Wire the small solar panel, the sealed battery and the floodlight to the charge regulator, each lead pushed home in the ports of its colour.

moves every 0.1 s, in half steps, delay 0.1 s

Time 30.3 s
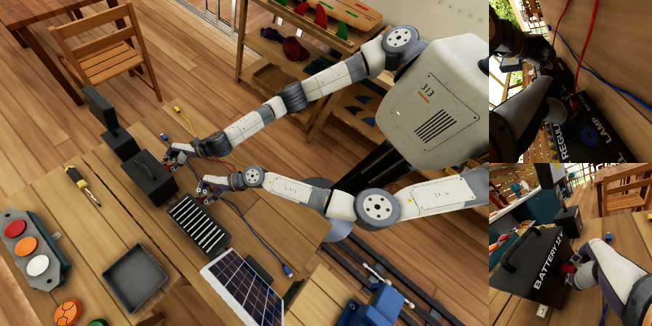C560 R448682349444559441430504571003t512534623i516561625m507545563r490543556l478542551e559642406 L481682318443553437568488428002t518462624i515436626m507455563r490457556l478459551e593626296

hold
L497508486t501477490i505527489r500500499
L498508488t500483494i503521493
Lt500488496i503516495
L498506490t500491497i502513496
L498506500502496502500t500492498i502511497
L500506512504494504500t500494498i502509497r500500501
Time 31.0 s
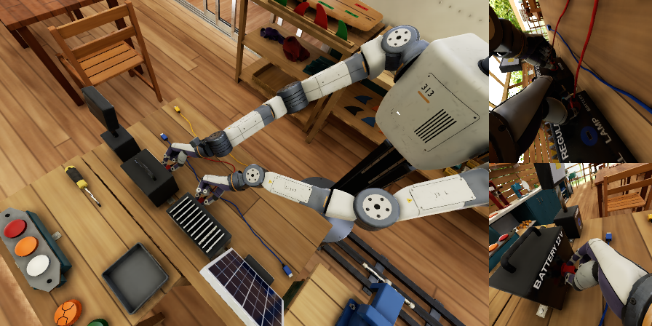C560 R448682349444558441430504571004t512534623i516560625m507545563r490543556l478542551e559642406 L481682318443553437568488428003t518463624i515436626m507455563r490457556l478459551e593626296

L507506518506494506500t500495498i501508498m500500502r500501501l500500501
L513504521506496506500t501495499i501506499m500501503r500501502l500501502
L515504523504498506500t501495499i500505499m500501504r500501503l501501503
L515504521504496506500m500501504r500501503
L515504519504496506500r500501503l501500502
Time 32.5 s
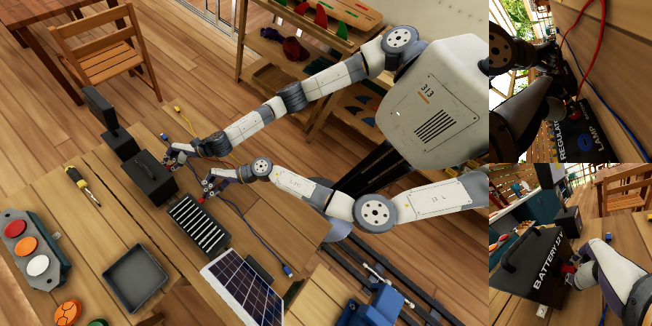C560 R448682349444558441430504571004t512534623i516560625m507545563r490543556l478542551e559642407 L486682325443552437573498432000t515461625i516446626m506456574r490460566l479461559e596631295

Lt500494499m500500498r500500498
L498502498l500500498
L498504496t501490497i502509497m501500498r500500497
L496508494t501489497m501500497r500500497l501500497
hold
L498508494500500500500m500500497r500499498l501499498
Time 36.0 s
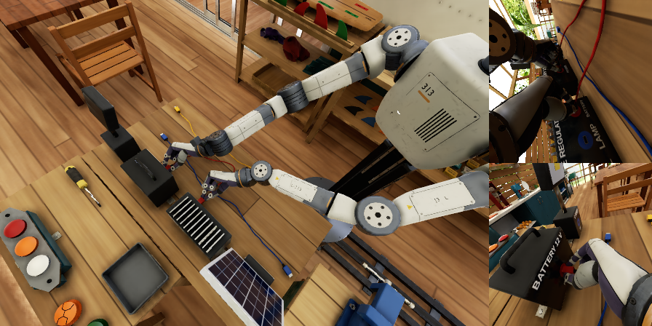C560 R448681350444558441430504571005t512533624i515560626m507545562r490543555l478542550e559642406 L485682323441553439572499430000t517458624i516443627m507455564r490457557l478459552e596630293

Rt504521493i504478491 Lm500499499r499500499l500499499
Rt504517495i503481493m500500502r500500502l500500501 L495512468t499492497i502512496m500500501r499500500l501500500
Rt503507498i501493497m500500504r501497503l501499503 L509512486t498504499i500500498m500500502r500501502l501502503
Rt503497500i500504499m499500507r500498508l501498507 L514512491t498516500i499490498m500501506r500501505l501502507
Rt503495500i500507499m499499506r500498508 Lt500520501i500489499m499501509r500502508l500501504
Rt503495500i500507499 L504506496t500516501i500491499l500500502
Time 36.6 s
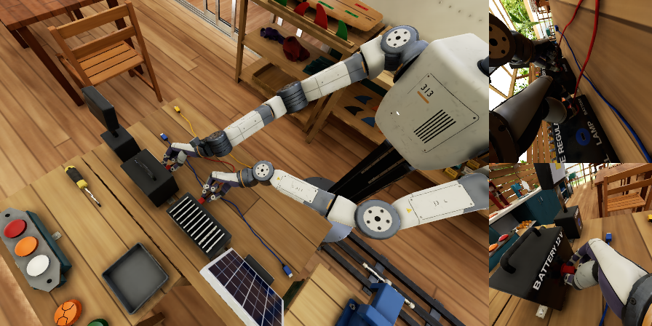C560 R447682349444558441430504571007t514531624i515562625m506545567r490541561l479540555e559642407 L487683322442552437573498432005t515465624i515435626m507456567r490458560l479460556e597631292

Rt501496500i499505500m500501503r500499503l500500502 Li500494499m500500505r500501504l500500502
R508490510t501496500i499501500m500500502r500500502l500500502 L504494506t500502500m500500502r500500502
R519476523t501497500m500500502 L512488512i500501500
R528462545508494494500t500499500m500500502 L521478517r500500501l501500501
R534446559515486485500t500501500m500500502l500499501 L527470521500498500500l501500501
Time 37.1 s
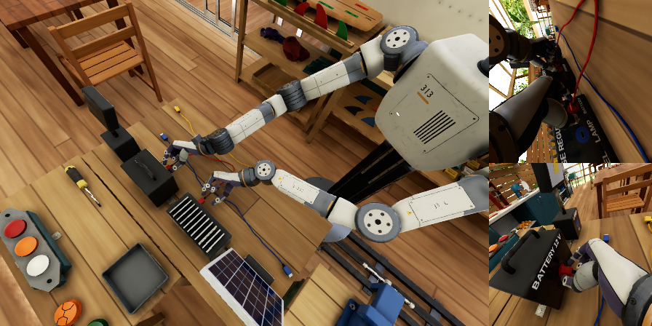C560 R450679352444559442430504571015t515526624i515567625m506544572r490540566l479540559e560644410 L488682323443552437573498432019t515476625i515428625m506456574r490459566l478460558e598632291

R537440567521480481500 L531460519502492498500e497486482
R535442571525478479500 L535452515504488498500e497484480
R533448575527478479500m500499501 L538448508504486498500e499486480
R531448577527476479500 L542448502504484496500e503488478
R533450579527476481500 L544446496504484496500e501486478
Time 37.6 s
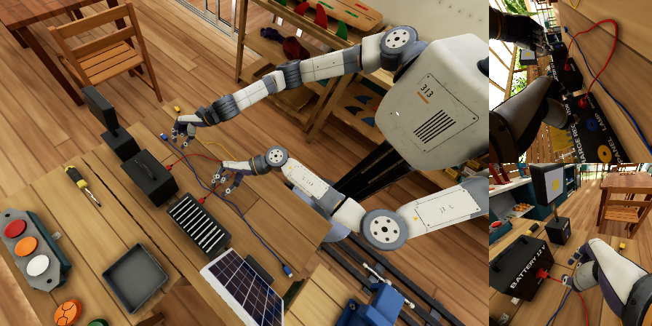C560 R459666370464578448419503559013t515527624i515567625m506544574r490540566l478539560e559639433 L497671326449554434579499438018t515476625i515429625m506456574r490460566l479460559e598629286

R531454581527478483500 L544448494504484498500e501486478
R531460583529478483500 L546450488504484498500
R531462583529478483500 L547454484504484498500
R531466585529478485500 L547458480504484498500
R531470585529478487500e514454559 L547464480504486498500
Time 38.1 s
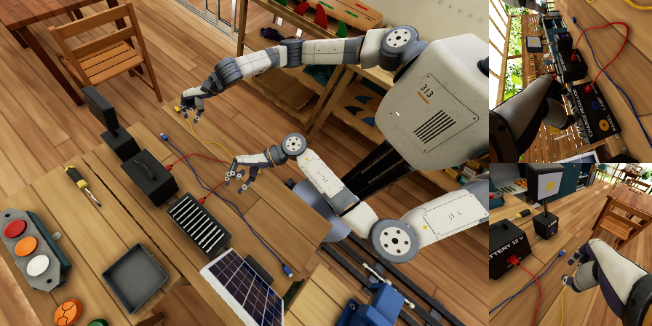C560 R468656391486592464410503543013t515527624i515567625m506543574r490540566l478539560e559627451 L509658324459558430586500449018t515476625i515429625m506456574r490460566l479460559e599626279

R533478583530478489500 L545472482504488496500
R533484583530478489500 L541478482502488498500
R529490573526480491500 L535488485502490498500
R522496561522484493500 L529496487502492498500
R516500539514490495500 L520500491502494498500
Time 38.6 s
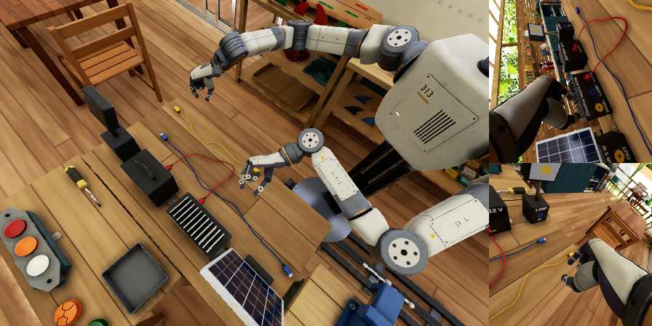C560 R477651413499599488403502525013t515527624i515567625m506543574r490540566l478539560e565617466 L521652319467561428591499458018t515476625i515429625m506456574r490460566l479460559e602626273

R507500516506496498500
hold
hold
L500500500
R498500500 L500498498
B501499505
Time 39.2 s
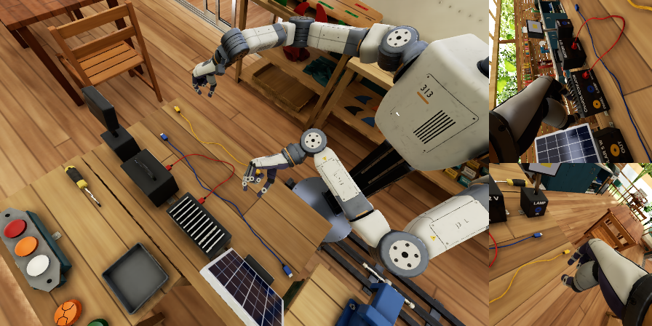C560 R477651415500600491403502523013t515527624i515567625m506543574r490540566l478539560e565616467 L522653319469561428591499460018t515476625i515429625m506456574r490460566l479460559e602627273

B503495518
L498502500 B505490535
B506485550
B507482561
B507480568
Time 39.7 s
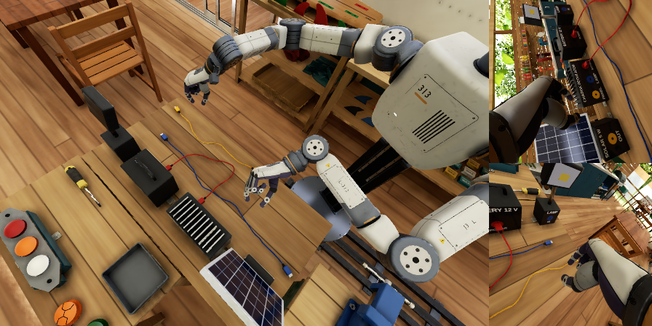C560 R469651397501600491401502512013t515527624i515567625m506543574r490540566l478539560e548616456 L525652306477561424595499470018t515476625i515429625m506456574r490460566l479460559e611627269

B507478571
B506478568
B504479564
B502483554
B501488540
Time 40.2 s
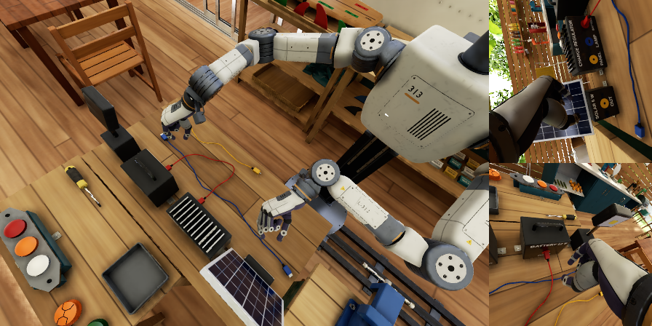C560 R461652359503600491401502489013t515527624i515567625m506543574r490540566l478539560e526616438 L536653284495561421600499493018t515476625i515429625m506456574r490460566l479460559e626627268

B500493524
B500497509
hold
hold
hold
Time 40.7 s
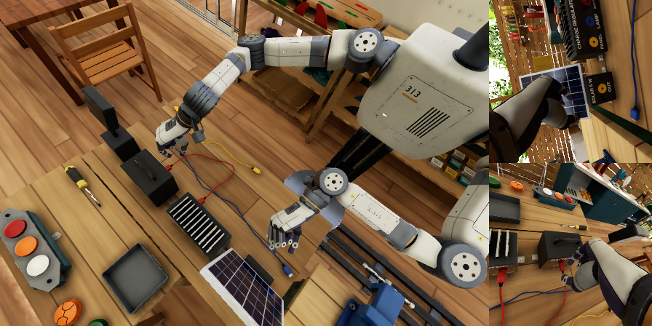C560 R460651347504600492402502481013t515527624i515567625m506543574r490540566l478539560e519616430 L541652277501561421600499501018t515476625i515429625m506456574r490460566l479460559e633627269

hold
R491510520510492504500 L506510496502496500500
R478524541522484505500 L512520492502492500500
R470532557530480507500 L516530489502490500500
R470532557530478509500 L517534487504488500500
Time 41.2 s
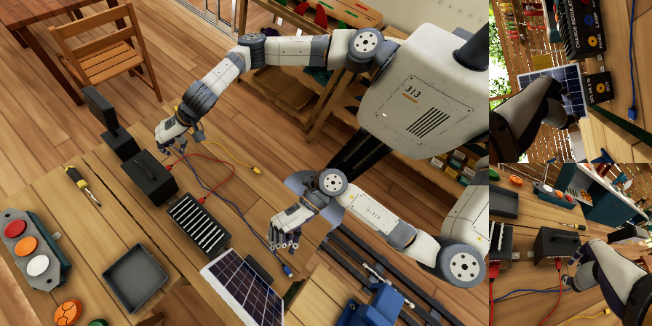C560 R458654351502600499403502476013t515527624i515567625m506543574r490540566l478539560e519616431 L542654276503562422600499503018t515476625i515429625m506456574r490460566l479460559e633628269

R472534559530478511500 L521540485504486502500
R472534557529478513500 L523542483504484502500
R472534559529480513500 L523544483504484502500
R472534559529478513500 L523544481506484500500
R472536559529478515500 L521544483506484500500
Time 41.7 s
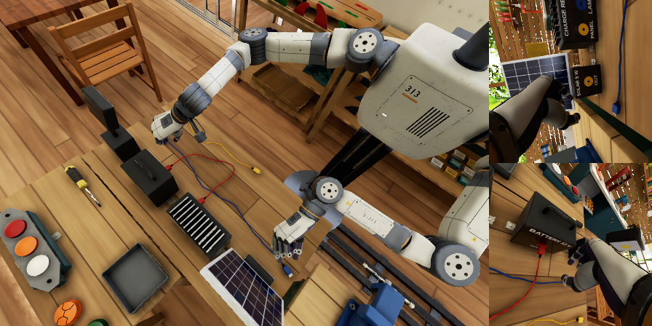C560 R449663368489596526410501457013t515527624i515567625m506543574r490540566l478539560e521614438 L548665272513565425599500517018t515476625i515429625m506456574r490460566l479460559e638635270

R472538559529478517500 L519544485504484502500
R474538557527478517500 L517540487504486502500e508514504
R474540557527478519500 L516538489504488502500
R476542557525478519500 L510534492504490502500
R478544553525480519500 L508532494502490502500
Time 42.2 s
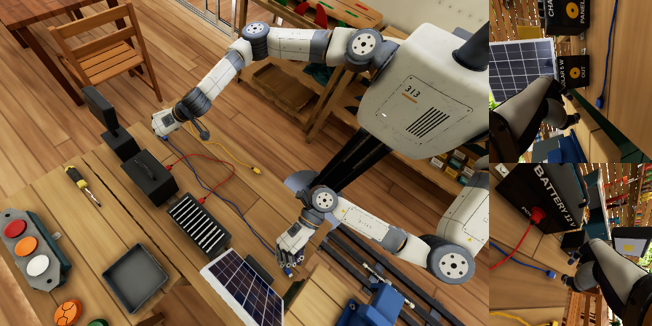C560 R442671382470585543418501442013t515527624i515567625m506543574r490540566l478539560e523614443 L553675269521568430596500528018t515476625i515429625m506456574r490460566l479460559e640638271

R484548543521482519500 L504526496502492500500
R489546528517484515500 L502522498502494500500
R495530514510490510500 L500514500
R498512504 L500506500500498500500
hold
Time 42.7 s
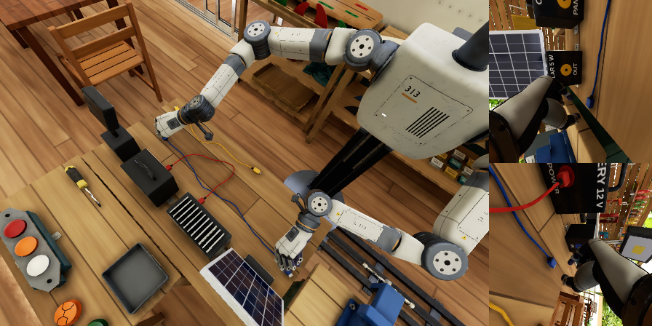C560 R438681392452572550428500431013t515527624i515567625m506543574r490540566l478539560e525615446 L554681269525569432594500534018t515476625i515429625m506456574r490460566l479460559e640641273

hold
hold
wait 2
R494518494500498500500
R488536488
R490546488e495522474
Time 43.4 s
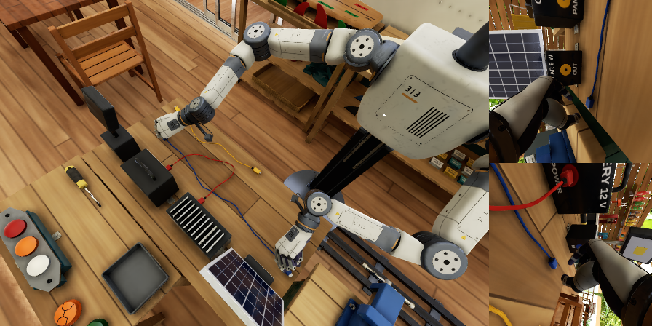C560 R437683391452572550428500430013t515527624i515567625m506543574r490540566l478539560e525616445 L554681268525569432594500534018t515476625i515429625m506456574r490460566l479460559e640641273

R494540494t500504500i501496500
R498532498500498500500
R502526500i500496500
R500514500t500503500i500496500
Rt500503500i500496500
